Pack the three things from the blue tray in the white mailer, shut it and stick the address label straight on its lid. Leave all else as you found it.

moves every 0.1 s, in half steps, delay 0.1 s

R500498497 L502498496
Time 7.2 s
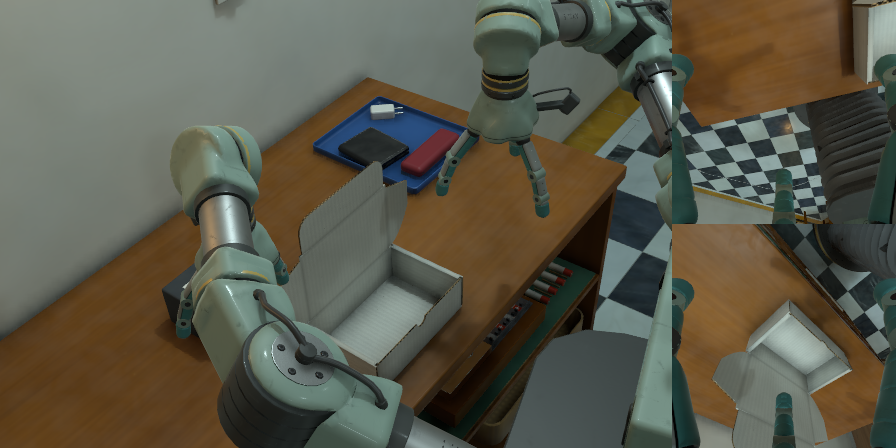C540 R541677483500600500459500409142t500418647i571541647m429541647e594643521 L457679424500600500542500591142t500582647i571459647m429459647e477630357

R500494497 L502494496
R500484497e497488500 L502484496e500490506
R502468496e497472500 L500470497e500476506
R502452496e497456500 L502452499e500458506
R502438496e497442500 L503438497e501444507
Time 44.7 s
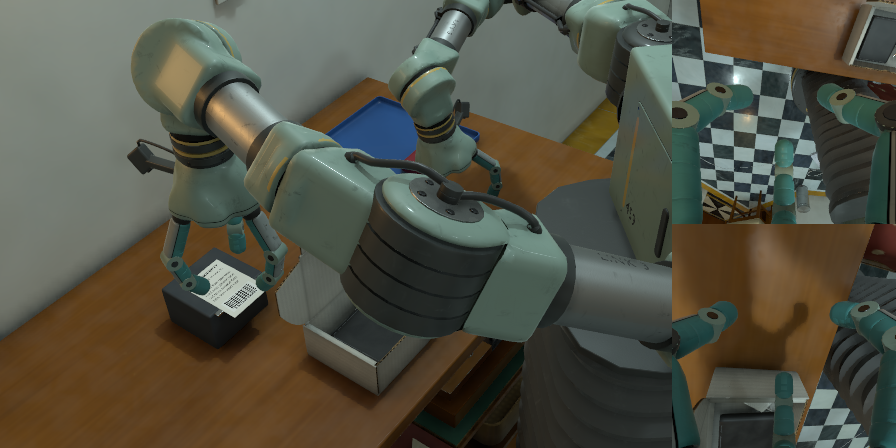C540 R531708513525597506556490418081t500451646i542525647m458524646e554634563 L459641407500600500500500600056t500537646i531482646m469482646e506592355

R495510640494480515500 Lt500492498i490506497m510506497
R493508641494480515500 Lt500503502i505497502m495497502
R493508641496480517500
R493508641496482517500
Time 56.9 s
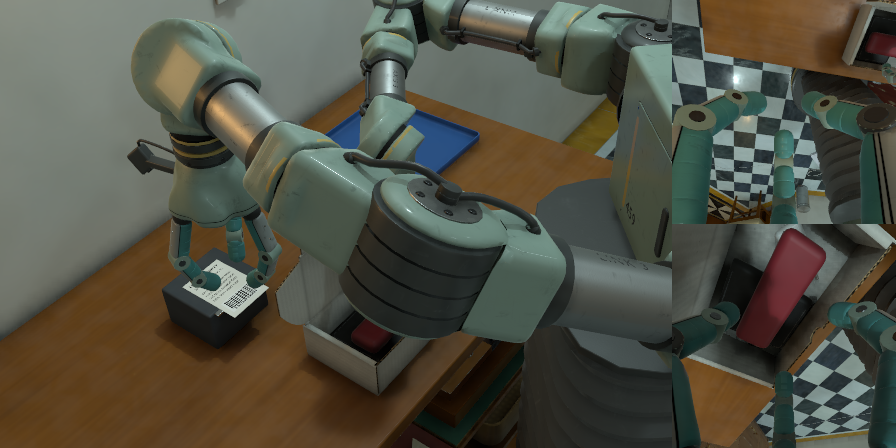C540 R502707466500600500578500437079t500452647i541524647m459524647e514633534 L459641407500600500500500600034t500525647i521488647m479488647e506592355

hold
B499502494
B497506482
B495511468
B494516456
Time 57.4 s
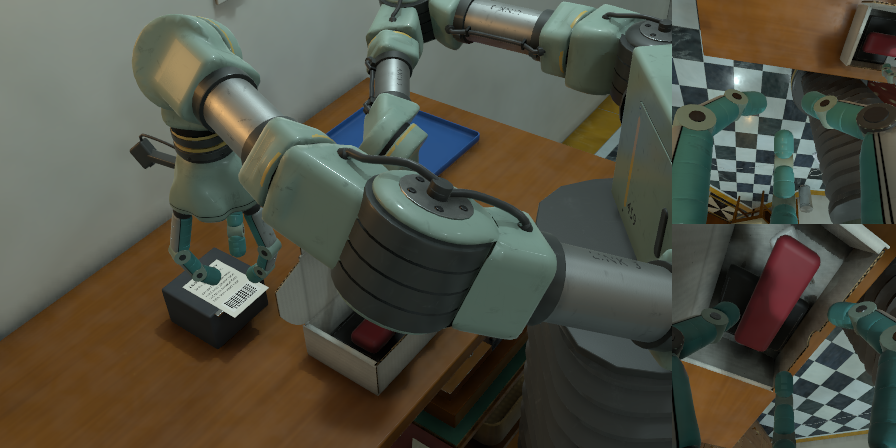C540 R504707468500600500576500435079t500452647i541524647m459524647e517633534 L459641411500600500503500600034t500525647i521488647m479488647e505592356

R505496496 B492520446
B491524436
B490526428
B490528422
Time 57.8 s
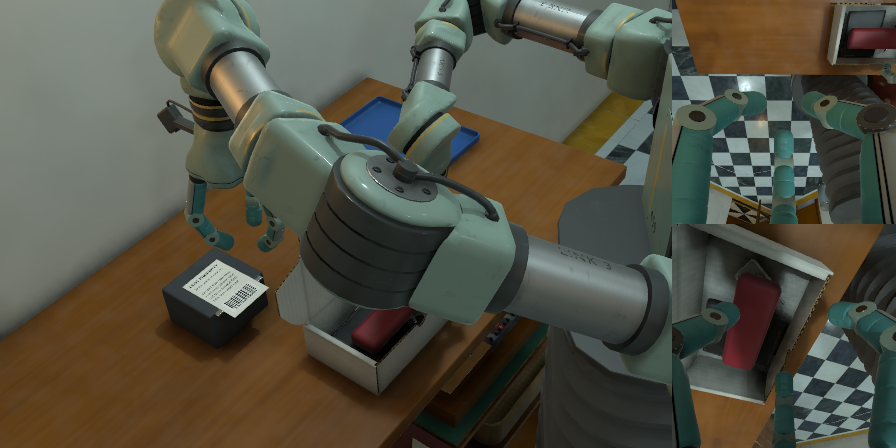C540 R516707473500600500564500423079t500452647i541524647m459524647e537633537 L463641424500600500519500598034t500525647i521488647m479488647e499592362

B489529419
B489530418
B489530420
B490528424
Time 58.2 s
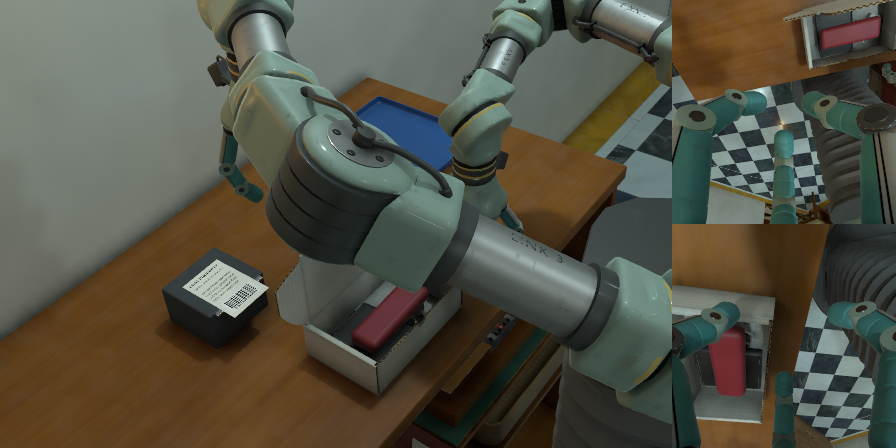C540 R533707479500600500545500411079t500452647i541524647m459524647e568633536 L470641443500600500541500591034t500525647i521488647m479488647e492592374

B490526429
B491523437
B493519447
B495514459
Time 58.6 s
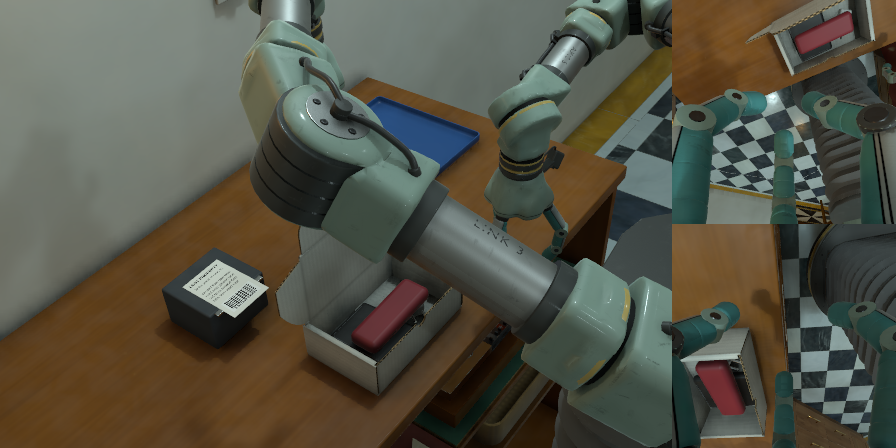C540 R549707479500600500527500404079t500452647i541524647m459524647e595633528 L480641456500600500558500582034t500525647i521488647m479488647e488592385

B496510472
B497506485
hold
hold
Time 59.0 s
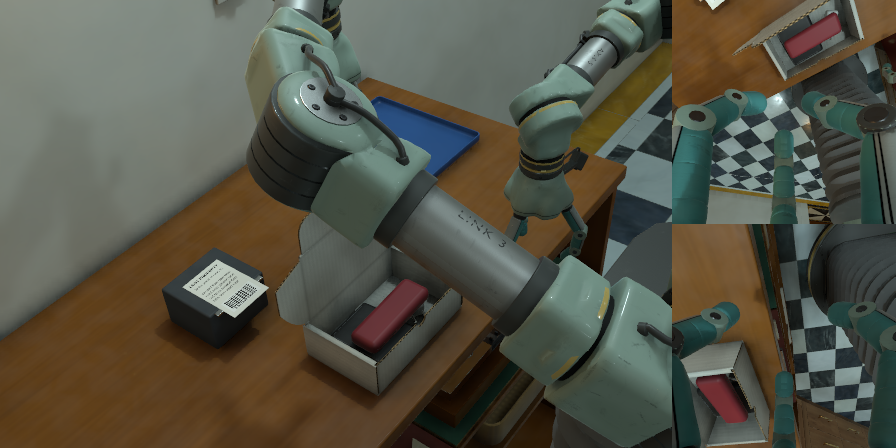C540 R554707479500600500520500402079t500452647i541524647m459524647e606633523 L484641461500600500563500577034t500525647i521488647m479488647e486592391

hold
R500496500500498503500t500501500i499500500m501499500 L499500496502500499500
R493492514500488513500t500509500i492495500m508495500 L487514485508496491500
R486486527502478527500t500512500i490494500m510494500 L474530472516492482500
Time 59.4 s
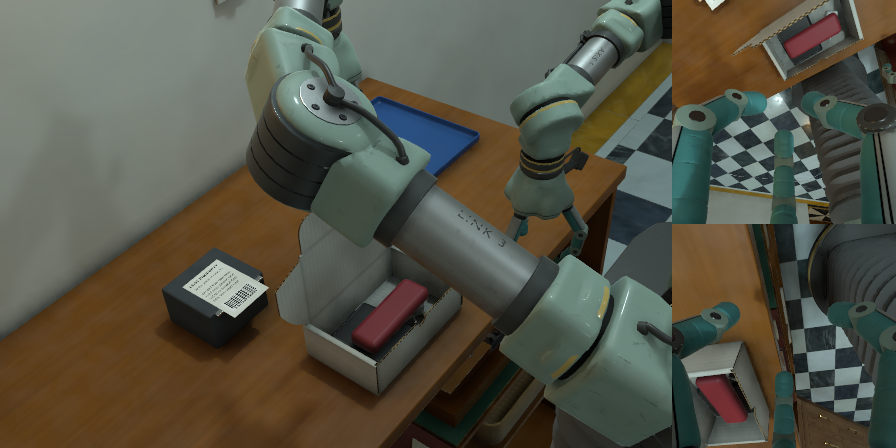C540 R554707479499600500520500402078t500453647i540523647m459524647e606633523 L484641461500600500563500577034t500525647i521488647m479488647e486592390

R478482539502468537500t500512500i489494500m511494500 L462544464522488474500
R475480545502464543500t500513500i489494500m511494500 L455550459524486469500
R473480549500462544500t500512500i489494500m511494500 L452554459525484468500
R474482550502462546500t500505498i495497498m505497498 L452556459525484468500
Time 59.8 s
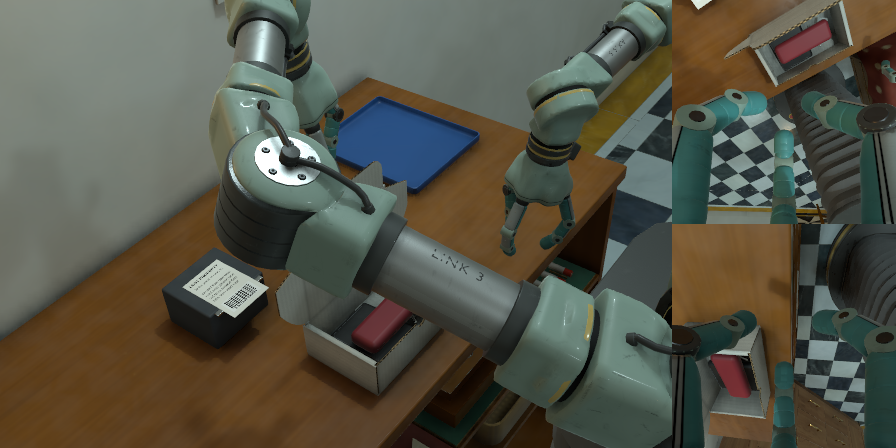C540 R550705485481598499535506407048t500469647i528516647m472516647e616633525 L478648456513599511558484580034t500525647i521488647m479488647e478599382

R474482550502462546500t500503500i497498500m503498500 L454556460527484467500
R473482549502462546500t500503499i497498499m504498499 L454556460527484467500
R472480547502462546500t500508498i492495497m508495497 L455556462527484467500
R469482547502462546500t500501500i499499500m501499500 L457556461525486468500
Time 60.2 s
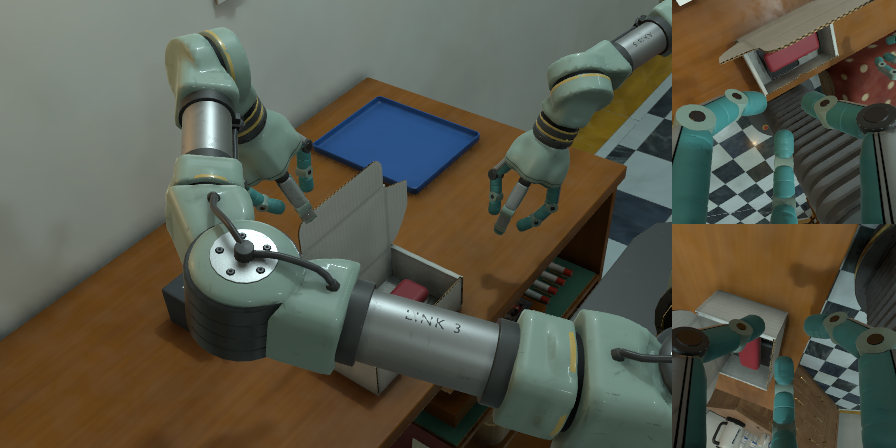C540 R545702493459591493551516416036t500475646i522513646m478513646e631635525 L471656451529592526546463581034t500525647i521488647m479488647e471613369

R469482547502462546500t500504499i495497498m505497498 L458556462525486468500
R468482545500462547500t500497502i503502502m497502502 L458556465527486470500
R468482545500462547500t500498501 L460556468528484468500
R466482544500462547500 L461558470527484467500
